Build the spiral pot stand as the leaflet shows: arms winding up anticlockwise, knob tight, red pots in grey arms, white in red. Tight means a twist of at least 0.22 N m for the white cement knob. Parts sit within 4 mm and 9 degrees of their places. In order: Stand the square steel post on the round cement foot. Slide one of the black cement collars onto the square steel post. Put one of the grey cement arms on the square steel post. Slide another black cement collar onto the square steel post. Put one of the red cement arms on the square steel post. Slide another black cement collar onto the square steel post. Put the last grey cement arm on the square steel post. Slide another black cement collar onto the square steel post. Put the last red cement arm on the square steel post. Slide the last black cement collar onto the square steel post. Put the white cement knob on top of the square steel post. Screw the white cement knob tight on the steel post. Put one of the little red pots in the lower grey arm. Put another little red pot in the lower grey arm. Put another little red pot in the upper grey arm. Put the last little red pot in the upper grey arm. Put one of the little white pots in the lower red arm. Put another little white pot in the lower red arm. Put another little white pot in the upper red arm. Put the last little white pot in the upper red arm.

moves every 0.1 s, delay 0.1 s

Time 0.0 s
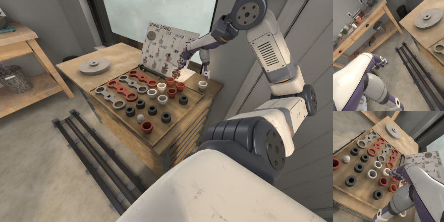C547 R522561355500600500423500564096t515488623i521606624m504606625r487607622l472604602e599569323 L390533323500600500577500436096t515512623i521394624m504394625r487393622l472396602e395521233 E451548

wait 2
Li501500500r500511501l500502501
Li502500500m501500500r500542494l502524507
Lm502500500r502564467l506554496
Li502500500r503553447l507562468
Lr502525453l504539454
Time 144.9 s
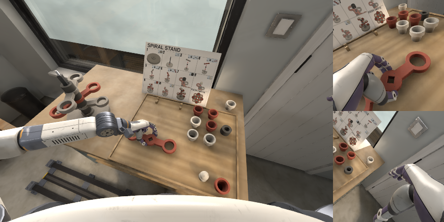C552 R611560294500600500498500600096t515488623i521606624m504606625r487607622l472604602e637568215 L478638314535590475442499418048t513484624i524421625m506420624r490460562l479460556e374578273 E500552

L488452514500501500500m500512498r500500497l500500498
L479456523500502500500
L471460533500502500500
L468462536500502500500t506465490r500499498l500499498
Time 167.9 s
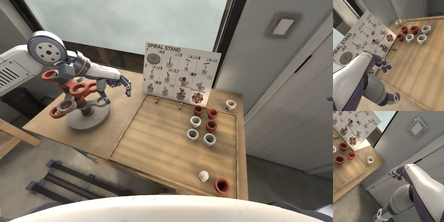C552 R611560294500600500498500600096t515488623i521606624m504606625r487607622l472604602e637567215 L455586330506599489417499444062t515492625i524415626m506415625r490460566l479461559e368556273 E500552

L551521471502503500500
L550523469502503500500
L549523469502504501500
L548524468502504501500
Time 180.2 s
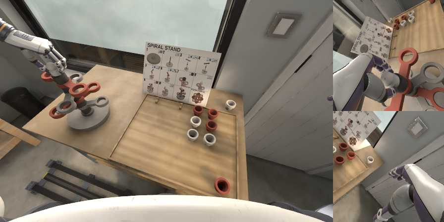C552 R611560294500600500498500600096t515488623i521606624m504606625r487607622l472604602e637567215 L388572354503600502403503478028t515476624i524432626m506434625r490459557l478459552e371554277 E500552

Lt500502500i500498500m500498500
Lt500504500i500496500m500496500
Lt500505500i499493500m500493501r500500502l500500502
Lt500503500m500493500r500500502l501502503
Li500497500r500499504l501502503
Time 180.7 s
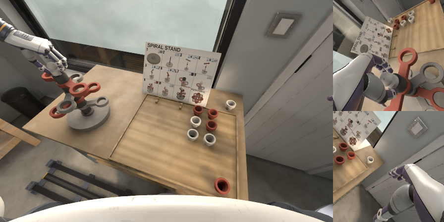C552 R611560294500600500498500600096t515488623i521606624m504606625r487607622l472604602e637567215 L388572354503600502403503478039t515481624i524426626m506428625r490460560l478460554e371554277 E500552

Li500500499m500499500r500500504l501502503
L500500500500489500500r500500504l500500502
L500500500499469500500i500501500e484501472
L499500500499451499500r500500502l500500501
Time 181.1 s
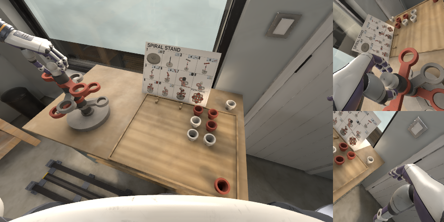C552 R611560294500600500498500600096t515488623i521606624m504606625r487607622l472604602e637567215 L388572354502600502405503470041t515481624i524425625m506425625r490460564l479462558e370554276 E500552

L500500499499444499500l500500501
L500500499499443498500l500500501
L501500500499443498500l500499501
L501500501499443498500
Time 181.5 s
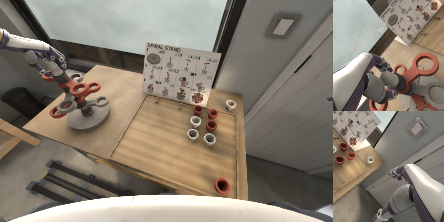C552 R611560294500600500498500600096t515488623i521606624m504606625r487607622l472604602e637568215 L388572354502600501447502415041t515481624i524426626m506426625r490460566l479462559e363554261 E500552

L501500501499443499500
L501499500499443499500e500495503
L500499500499443499500
L501499501499443499500
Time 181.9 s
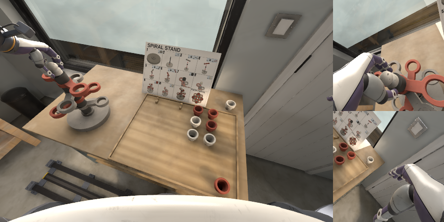C552 R611560294500600500498500600096t515488623i521606624m504606625r487607622l472604602e637568215 L388572353503600501519501402041t515481624i524426626m506426625r490460566l479461559e361552256 E500552

L501500501499443499500
L501500501499454499500
L500500500499473500500
hold
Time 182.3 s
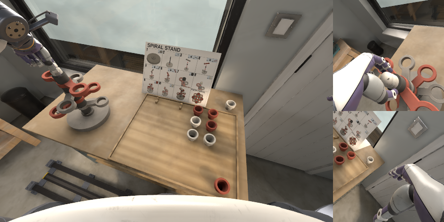C552 R611560294500600500498500600096t515488623i521606624m504606625r487607622l472604602e637567215 L388572354504600503575499434041t515481624i524426626m506426625r490460566l479461559e365553266 E500552

hold
L500500500499500500500
hold
hold
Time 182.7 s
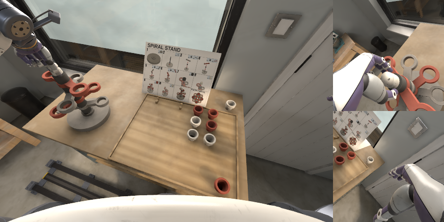C552 R611560294500600500498500600096t515488623i521606624m504606625r487607622l472604602e637568215 L388572354503600502578499437041t515481624i524426626m506426625r490460566l479461559e366553269 E500552

L500500500500501500500t500495500i500506500m500505500
L500500499500502500500
L500500499500504500500t500495500m500505500
L500500500500508500500t500499500m500501500
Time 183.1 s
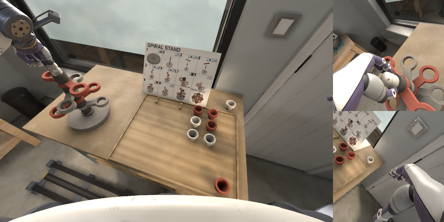C552 R611560294500600500498500600096t515488623i521606624m504606625r487607622l472604602e637567215 L388572354503600502577499436032t515477624i524430626m506430625r490460566l479461559e366553269 E500552

L500501500501523500500t501492499i499505499m500503499r500500499l500500499
L500501500501540501500t501490497i499506498m500504498r500500497l501500497
L499501499501551501500t501490498
L499500499502554501500i500505499m500504499r500500497
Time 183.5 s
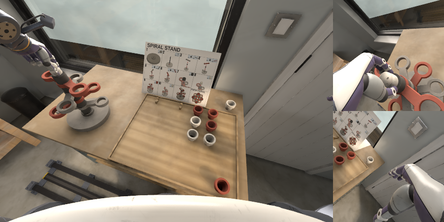C552 R611560294500600500498500600096t515488623i521606624m504606625r487607622l472604602e637568215 L388572354503600501550500413028t516475624i523432625m506431625r490460564l479461557e364553263 E500552

L499500500502555501500t499490498i499506499r500500497l500500498e492496478
L499500500502555501500t499488497i499507498m500506498l500500498
L499500501502555500500t499487497i499508498r500500497l500499498
L499500501502555500500t499485497i499509498m500508498r499500497l501499498
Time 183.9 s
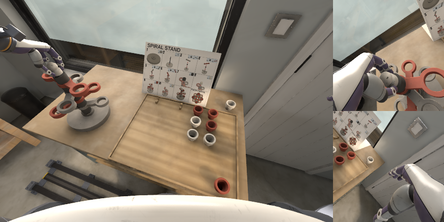C552 R611560294500600500498500600096t515488623i521606624m504606625r487607622l472604602e637568215 L388572353502600501482501402027t516474624i523433625m506432625r491460561l479461555e361552255 E500552

L499500501502556500500t499486497l500499498
L499500501502556501500
L500500501502556501500t498490497i499506498m500505498r500499498l500499498
L500500500502552501500t498493498i500505499m500504499
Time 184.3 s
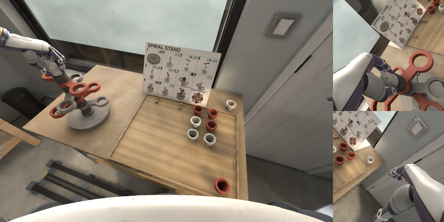C552 R611560294500600500498500600096t515488623i521606624m504606625r487607622l472604602e637568215 L388572354502600502422503438027t516474624i524433625m506432625r490460558l478460553e364554263 E500552

L501500500501536500500t497495499i500504499m500503499l500499499
Lt498495499i500503499r500498500
L500500500499504500500
hold
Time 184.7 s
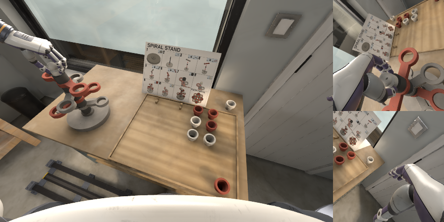C552 R611560294500600500498500600096t515488623i521606624m504606625r487607622l472604602e637567215 L388572354502600503404503474028t515476624i524433625m506432625r490458557l478458551e369554275 E500552

Lt499493499
Lt499492498i499504499m500504498
L500500500500499500500t499496499i499502500m500502499
L500500500500496500500t500501500i501500500m500500501
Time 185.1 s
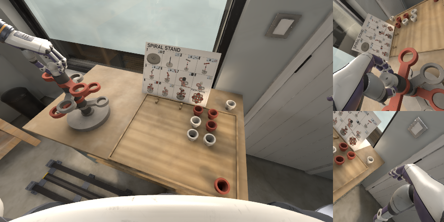C552 R611560294500600500498500600096t515488623i521606624m504606625r487607622l472604602e637568215 L388572354502600502404503474028t515475624i524433625m506432625r490457557l478458551e370554276 E500552

L500500500500484499500t500503500i500498500m500498500e491500485
L499500501499466499500t500504500i500496500m500496500
L499500500499451499500t500504500i500495500m500495500
L499500499499445499500t500502500i500497500
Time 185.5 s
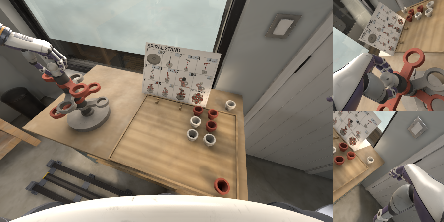C552 R611560294500600500498500600096t515488623i521606624m504606625r487607622l472604602e637568214 L388573354502600501415502448035t515479624i524430625m506429625r490457557l478458551e367555270 E500552

L500500499499445499500t500501500i500498500m500498500r500501501l500501501
L501500500499444498500i500498500r500502504l500502504
L501500500499445498500i499498500r500501504l500501503
L501500500499444499500r500501503l501502503e497494494
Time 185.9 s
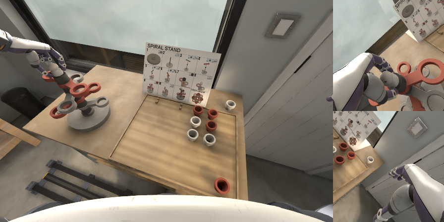C552 R611560294500600500498500600096t515488623i521606624m504606625r487607622l472604602e637568215 L388573354502600501470502405039t515480624i524427625m506426625r490459559l478460554e362554257 E500552

L500499500499444499500r500500502l501501504
L500499501499444499500r500500502l501501504
L500500501499444499500r500500502l500499503
L501500501499444499500r500500502l500500502
